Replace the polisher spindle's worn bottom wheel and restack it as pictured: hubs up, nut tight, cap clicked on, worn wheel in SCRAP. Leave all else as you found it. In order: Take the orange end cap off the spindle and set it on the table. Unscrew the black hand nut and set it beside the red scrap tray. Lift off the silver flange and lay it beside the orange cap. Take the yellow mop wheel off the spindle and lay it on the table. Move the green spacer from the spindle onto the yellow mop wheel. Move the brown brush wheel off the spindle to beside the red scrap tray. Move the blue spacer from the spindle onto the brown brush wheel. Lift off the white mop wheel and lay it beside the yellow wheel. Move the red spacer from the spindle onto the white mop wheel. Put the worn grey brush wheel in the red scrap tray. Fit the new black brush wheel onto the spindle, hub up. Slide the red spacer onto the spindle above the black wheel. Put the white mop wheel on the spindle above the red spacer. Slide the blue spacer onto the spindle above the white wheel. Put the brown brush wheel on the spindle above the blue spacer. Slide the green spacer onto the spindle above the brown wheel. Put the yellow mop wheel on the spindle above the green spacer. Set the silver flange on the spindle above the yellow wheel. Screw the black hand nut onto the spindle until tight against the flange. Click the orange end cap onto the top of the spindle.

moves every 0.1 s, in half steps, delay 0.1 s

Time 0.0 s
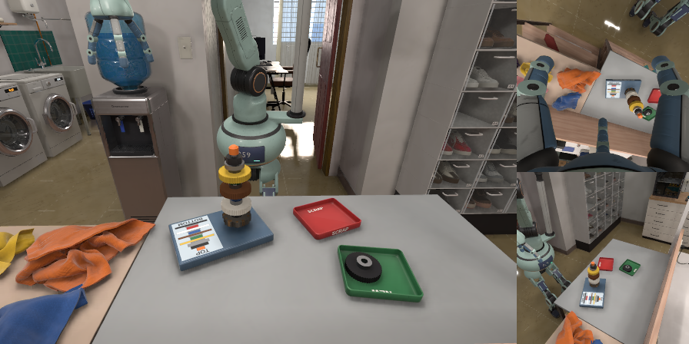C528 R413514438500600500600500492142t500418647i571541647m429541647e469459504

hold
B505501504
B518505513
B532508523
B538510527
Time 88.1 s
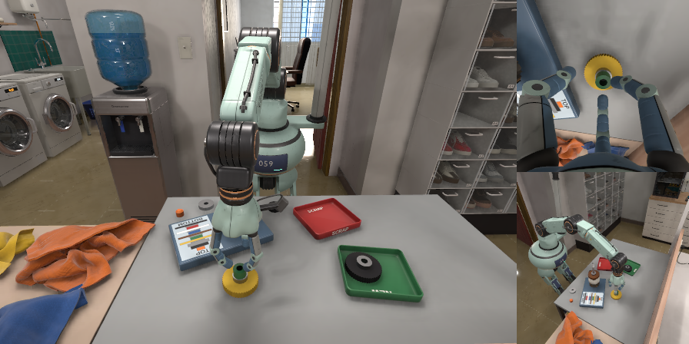C528 R490601352500600500479500402048t500444649i518510648m482510649e503508432

Rt500488499i494497499m506497499
Rt500491499i494497499m506497499
Rt500493499m504498499
Rt500494499
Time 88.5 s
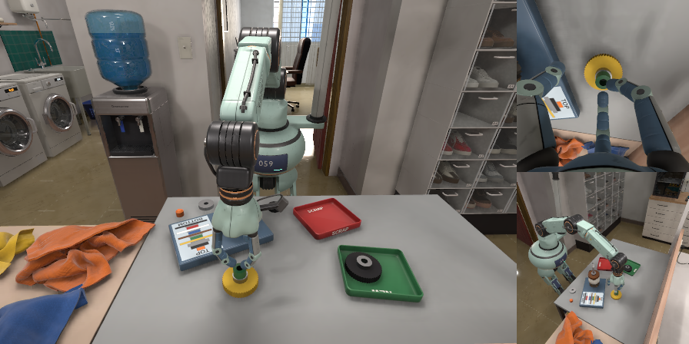C528 R490601352500600500479500402047t500431648i511507647m489507647e503508432

R502498502t500494499
R510484511501500504500t500494499
R517468522501500510500t500495500
R529448534504500518500t500496500
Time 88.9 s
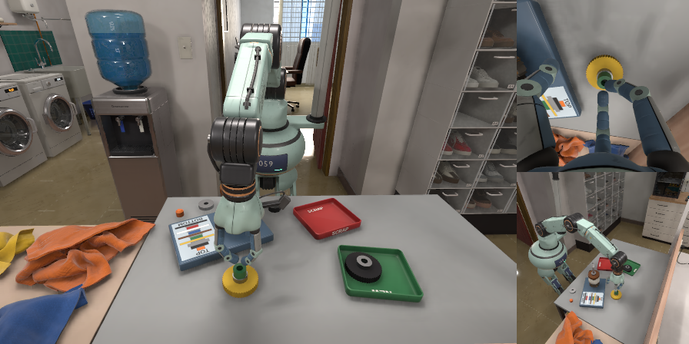C528 R492598354497600500479500402051t500423647i510506647m490506647e505503434

R535434546505500523500t500495499
R528428557506500529500t500494499
R517430564508500531500t500494499
R497440565508502531500t500494498
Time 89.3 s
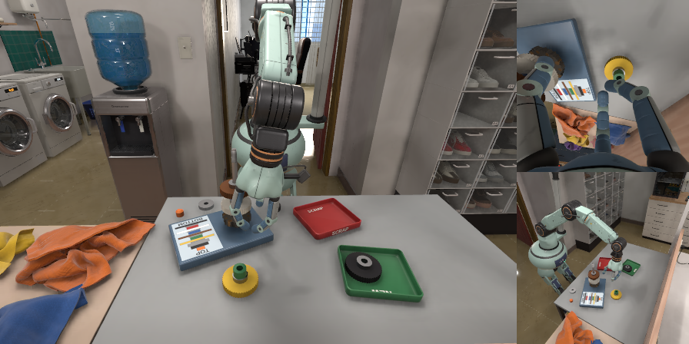C528 R497583366477597504479499402056t500416646i510506647m490506647e513488443

R477452566509502533500t500493497
R456468563508500531500t500493497
R445484556508500527500t500494498
R453504539507502519500t500495498
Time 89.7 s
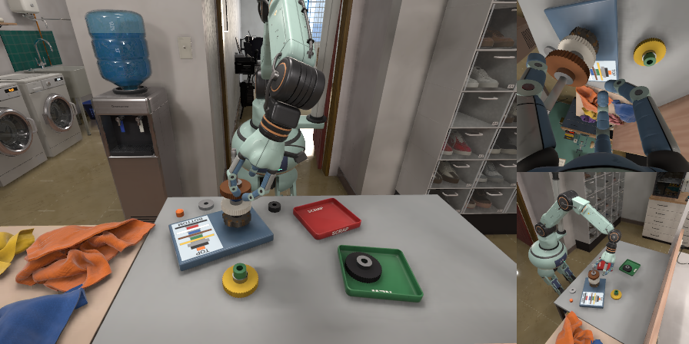C528 R490576378458590508479499402061t500409643i510506647m490506647e515480449

R469520525504502512500t500497498
R486530514t500499499
R495532509500500502500
R501522504t500499500
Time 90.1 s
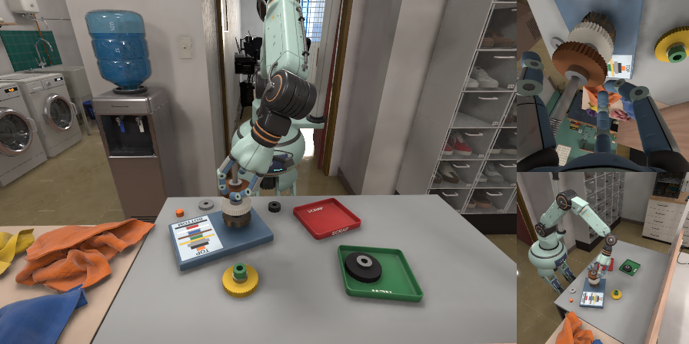C528 R485580383452587510478500402063t500405641i510506647m490506647e514478450

hold
Rt500501500
R500500500t500502501
Rt500503501i492495496m508495496
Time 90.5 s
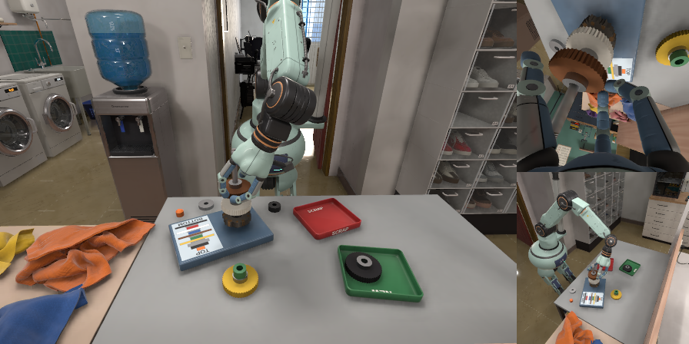C528 R485582383451587510478500402063t500405641i510506647m490506647e515479449

Rt500506503i490494494m510494494
Rt500506503i491494494
Rt500507503i491495494m507496495
Rt500506501i492496494
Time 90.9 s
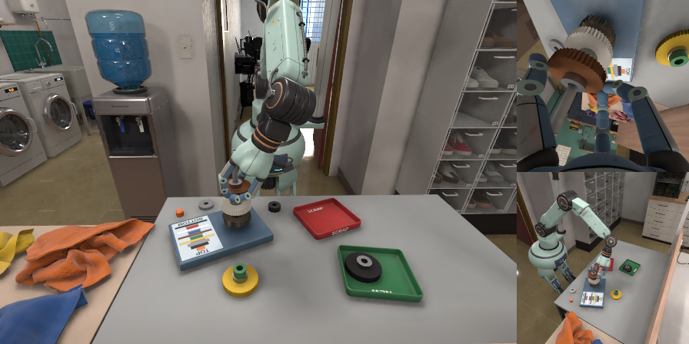C528 R485582383451587510478500402053t500411644i507504645m494503645e515479449

hold
Rt500506501i493496495
Rt500510502
Rt500515504
Rt500520505m508495494
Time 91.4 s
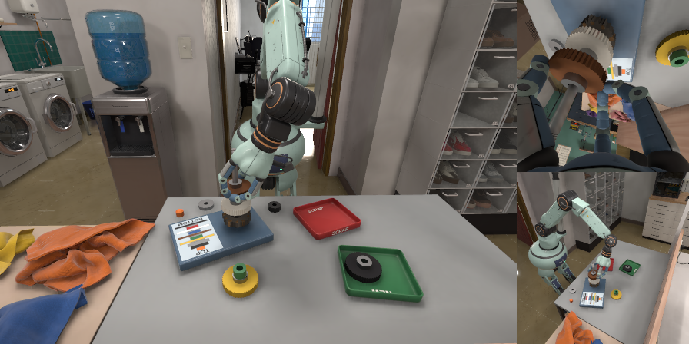C528 R485582383451587510478500402050t500415644i507504645m494503644e515479449

Rt500524505m510493493
Rt500524505i491492493
Rt500524505m509491493
R500496498t500524504i490490493
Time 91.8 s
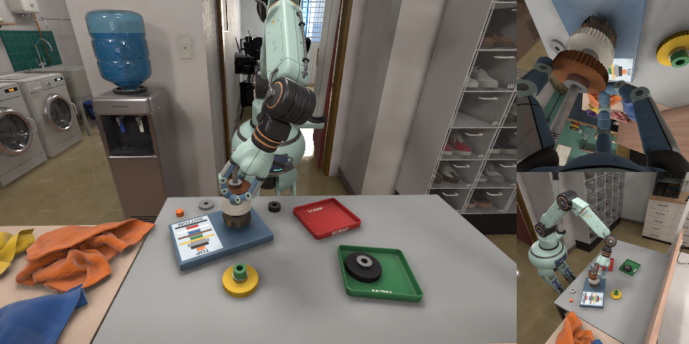C528 R485582384451587511478500402050t500420645i507507645m495506644e515479449

R500484498
R500466498498500502500m508490493
R500448498495500505500
R500440500491500505500
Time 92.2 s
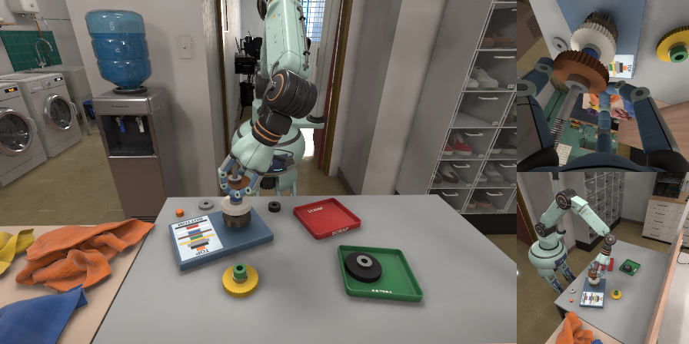C528 R485577384450586510478498402050t500421644i507508645m495507645e515478451

R500452500493500505500
R500466498
R499476496
R500476498
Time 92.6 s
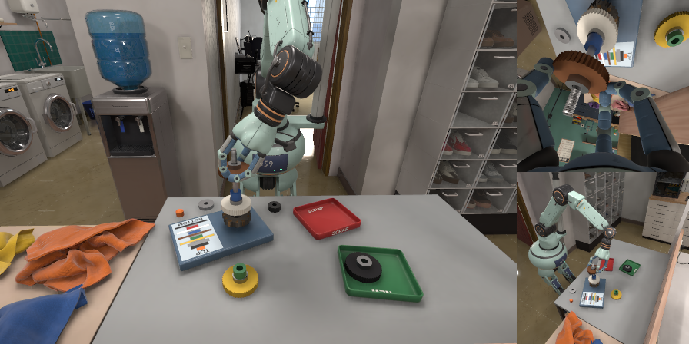C528 R485568384448585506478494403050t500421644i507508645m495507645e515473456

R500466498
R500454498
R500436498
R500424498
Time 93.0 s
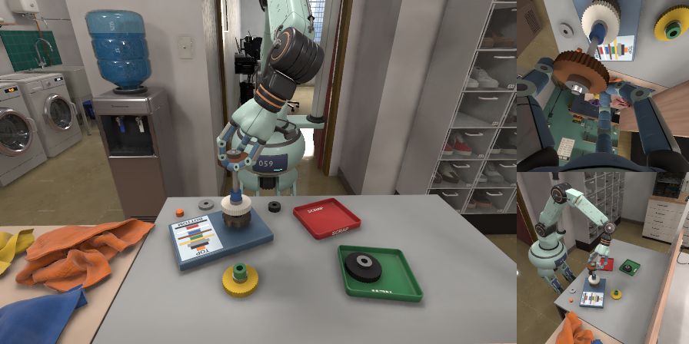C528 R485560384448585506478494403050t500421644i507508645m495507645e515470459

R500432498
R500452498
R500474500
hold
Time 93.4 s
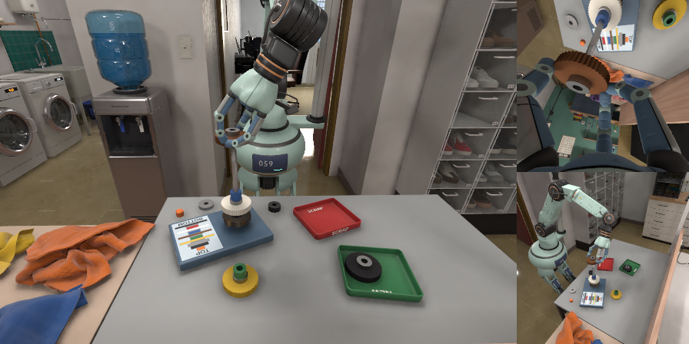C528 R485548384448585506478494403050t500422645i507509645m494508645e515467463

hold
hold
R524506501
R551514505
R576522508
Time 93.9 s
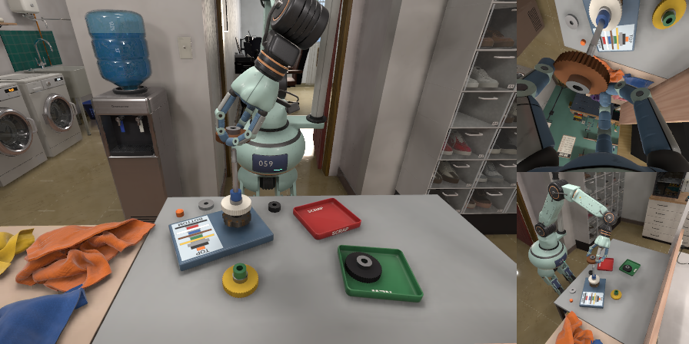C528 R487548384448585506478494403050t500422645i507509645m494508645e516467463

R592530509
R598536511502500498500
R601542512
R598546511502500498500
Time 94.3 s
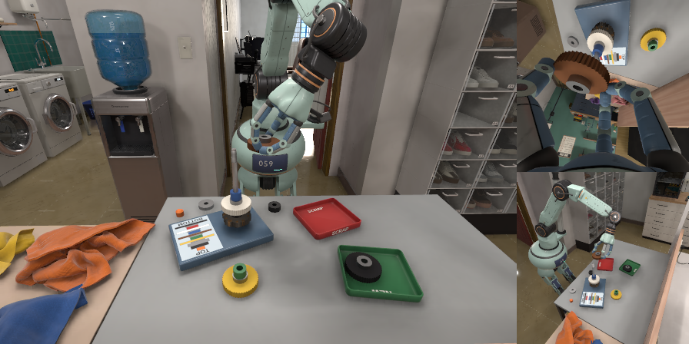C528 R505554386448585506478494403050t500422645i507509645m494508645e522468462

R594548511502500498500
R592554509502500498500
R592558509502500498500
R590560510
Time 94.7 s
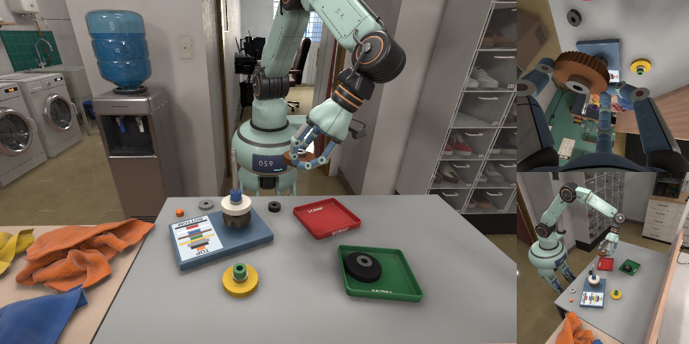C528 R526565388449586507478495402050t500422645i507509645m494508645e531474458

R588562510502500498500
R586564508501500496500
R586564508
R588564510502500498500
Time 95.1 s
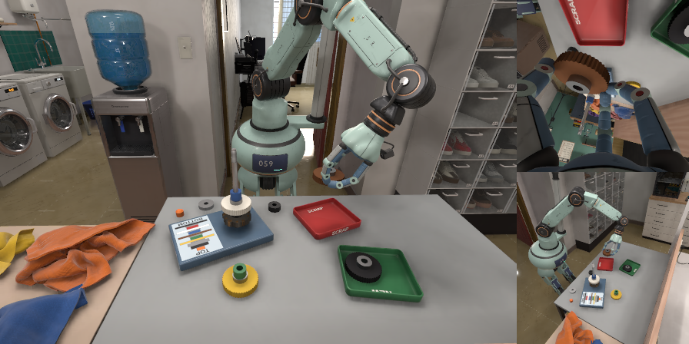C528 R546578390450586508478496402050t500422645i507509645m494508645e542482453

R586564510
R586564508502498498500
R586564508
R586566510502500498500
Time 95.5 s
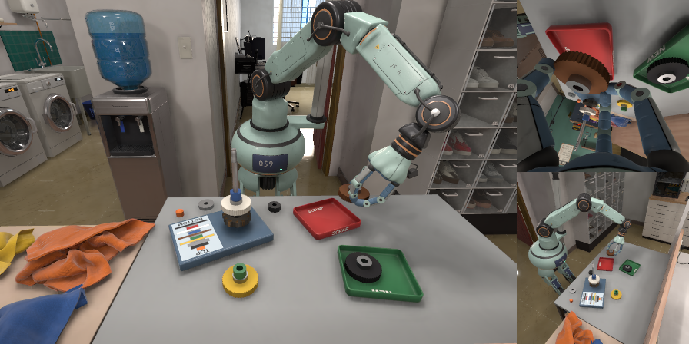C528 R565592392450586509478498402050t500422645i507509645m494508645e553495449

R580564509
R562566508
R537564505500500498500
R516548500
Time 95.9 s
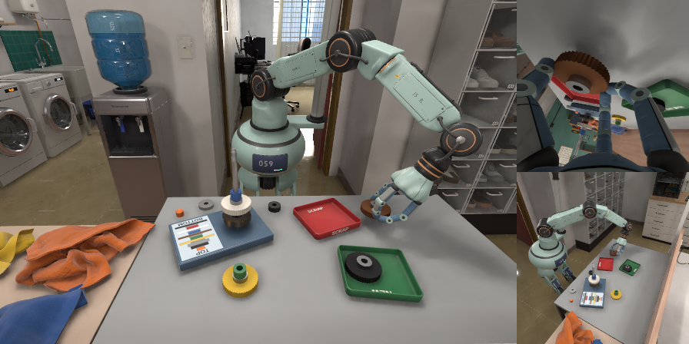C528 R581607394451586510478499402050t500422645i507509645m494508645e564511447

R504530499
R500512500
R498502500
hold
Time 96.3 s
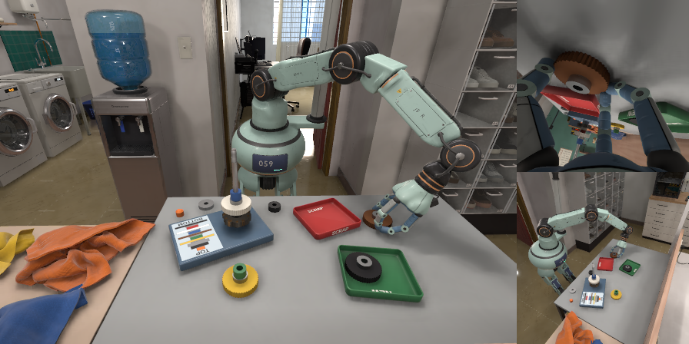C528 R584615394451587510478499402050t500422645i507509645m494508645e566516446

hold
Rt500505503i504502500m495503500
Rt500495500i505503500
Rt500494499i506502500m494502500
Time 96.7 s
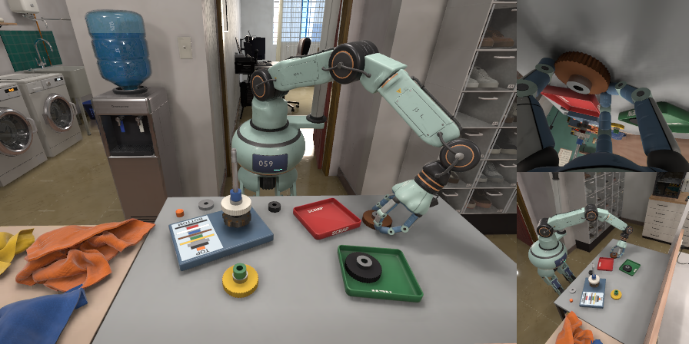C528 R583615394451587510478499402053t500422645i508511646m493510645e566516446

Rt500490496i506501499m494501499
Rt500492497i503500500m496501500
Rt500496499i501499501m499500501
Rt500498500i499498502
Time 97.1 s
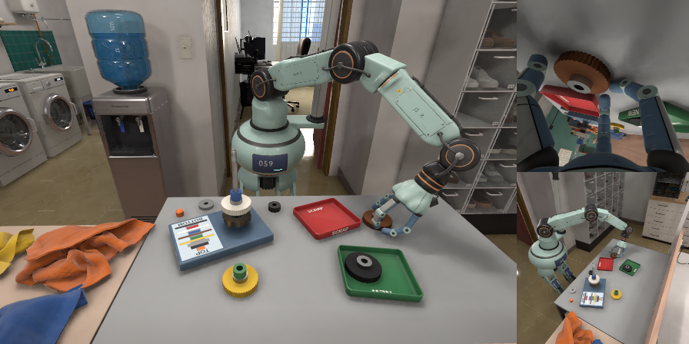C528 R583614394451587510478499402066t500411642i513512645m487511644e566516446

Rt500497500i497496501
R500502500t500496499i497495501
Rt500494498
Rt500493496i501498500
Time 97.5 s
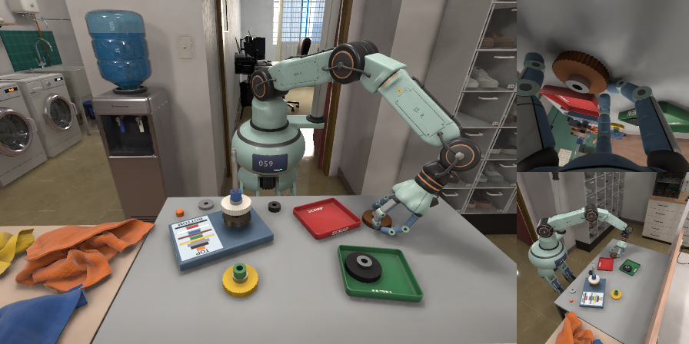C528 R583614394451587510478499402065t500407642i510508646m487511645e566516446

Rt500492495i504502499
Ri505504500
R500496500t500496498i503504500
R499478496i503505500
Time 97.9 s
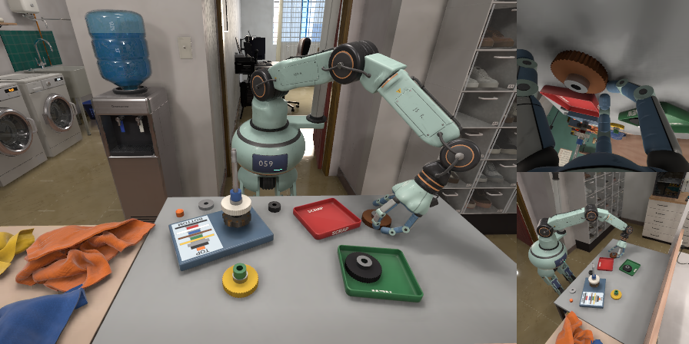C528 R583614394451587510478499402073t500398637i512509645m487511645e566516446

R495458495t500501500i502502500m500499500
R479448495t500503502i500498501m500498501
R459450496t500503502i499496501m500498501
R432458493502500500500i499497501m500498501
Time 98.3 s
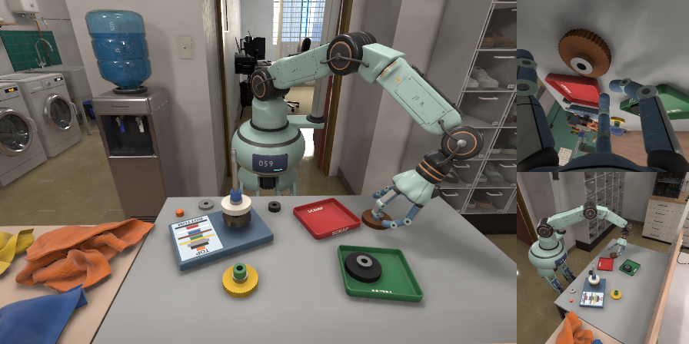C528 R580606393451587510478499402074t500399637i514511646m487510646e564511447

R410470492504500501500i500498500
R398474492i500499500
R394472493502500502500m500499500
R394470493504500501500
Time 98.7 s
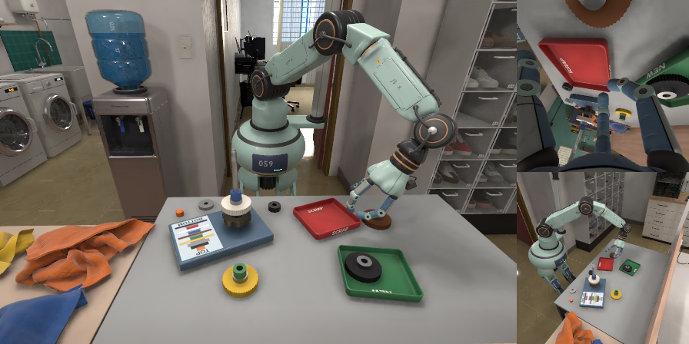C528 R561599392451587511478500402071t500401638i513508646m487508647e554499447

R394472493
R396474492502500502500
R396472492502500502500
R396472492502500502500
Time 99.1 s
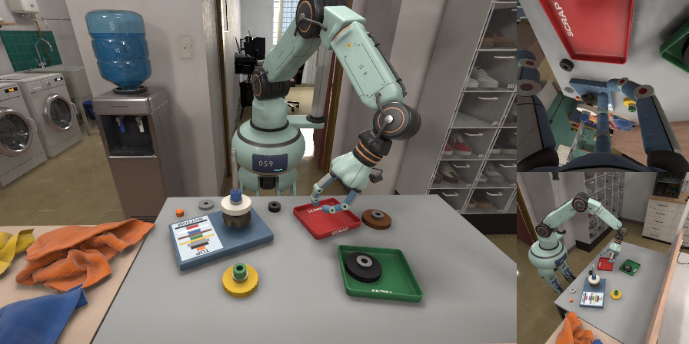C528 R537593390451586513479502402071t500401638i513508646m487508647e541489447

R396472492504500501500
R394472493
R396472492502500502500
R396472492502500502500
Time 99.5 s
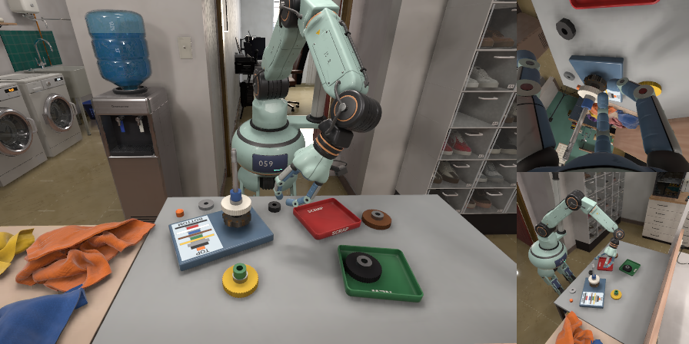C528 R512586388451586515478505402071t500401638i513508646m487508647e527482449

R396472492502500502500
R402474493502500502500
R414480494503500504500
R441498496
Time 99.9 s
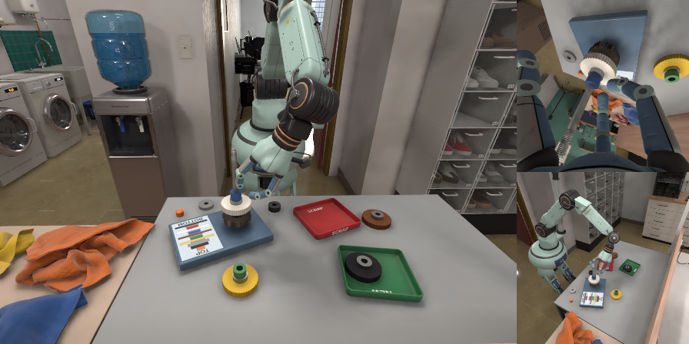C528 R490580387450585517478506403071t500401638i513508646m487508647e517479450

R468518502
R487534508
R499538510
R503526506
